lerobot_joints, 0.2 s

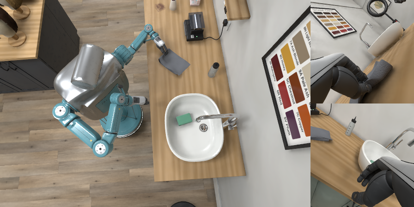R joints 89 4 -78 125 54 -88 78, 312 116 1046, -7 12 -99, 76 65 2, 25, tips 15 26 124, 21 66 125, 4 67 125. L joints -16 10 95 95 104 -99 -77, 146 554 908, 66 -8 -75, -74 11 -66, 0, tips 17 -35 124, 21 -50 126, 5 -49 125. Torso joints 305. Camera 671 -85 2260, -22 20 -95, 75 66 -4
{"right_j1.pos": 89.3, "right_j2.pos": 4.2, "right_j3.pos": -77.9, "right_j4.pos": 125.0, "right_j5.pos": 53.8, "right_j6.pos": -88.5, "right_j7.pos": 77.8, "right_grip.pos": 26, "right_thumb_x.pos": 14.9, "right_thumb_y.pos": 26.4, "right_thumb_z.pos": 124.2, "right_index_x.pos": 21.2, "right_index_y.pos": 66.4, "right_index_z.pos": 125.4, "right_middle_x.pos": 4.4, "right_middle_y.pos": 66.5, "right_middle_z.pos": 124.9, "left_j1.pos": -16.4, "left_j2.pos": 10.0, "left_j3.pos": 94.6, "left_j4.pos": 94.6, "left_j5.pos": 104.1, "left_j6.pos": -98.9, "left_j7.pos": -76.8, "left_grip.pos": 0, "left_thumb_x.pos": 16.9, "left_thumb_y.pos": -35.0, "left_thumb_z.pos": 124.4, "left_index_x.pos": 21.4, "left_index_y.pos": -50.1, "left_index_z.pos": 125.5, "left_middle_x.pos": 4.6, "left_middle_y.pos": -48.8, "left_middle_z.pos": 125.5, "t1.pos": 305.2}

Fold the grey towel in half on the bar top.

{"right_j1.pos": 89.3, "right_j2.pos": 4.2, "right_j3.pos": -77.9, "right_j4.pos": 124.9, "right_j5.pos": 53.8, "right_j6.pos": -88.5, "right_j7.pos": 77.8, "right_grip.pos": 26, "right_thumb_x.pos": 14.9, "right_thumb_y.pos": 26.3, "right_thumb_z.pos": 124.0, "right_index_x.pos": 21.2, "right_index_y.pos": 66.9, "right_index_z.pos": 125.0, "right_middle_x.pos": 4.4, "right_middle_y.pos": 67.0, "right_middle_z.pos": 124.9, "left_j1.pos": -16.5, "left_j2.pos": 10.0, "left_j3.pos": 94.6, "left_j4.pos": 94.4, "left_j5.pos": 104.2, "left_j6.pos": -99.0, "left_j7.pos": -77.0, "left_grip.pos": 0, "left_thumb_x.pos": 20.4, "left_thumb_y.pos": -73.6, "left_thumb_z.pos": 104.8, "left_index_x.pos": 17.9, "left_index_y.pos": -24.4, "left_index_z.pos": 111.6, "left_middle_x.pos": 5.1, "left_middle_y.pos": -35.2, "left_middle_z.pos": 117.5, "t1.pos": 305.2}
